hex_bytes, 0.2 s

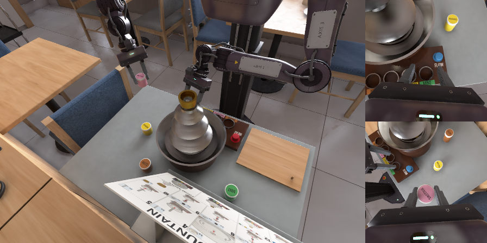R -215 497 629, 21 91 -37, -87 0 -49, 42. L -12 599 579, -33 87 -37, -73 0 68, 58. Base. Camera 1455, -6 79 62, 100 8 0

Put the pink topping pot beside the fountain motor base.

9BF7628E97C37F1887AA76925D47107DA7FB83678E800800800
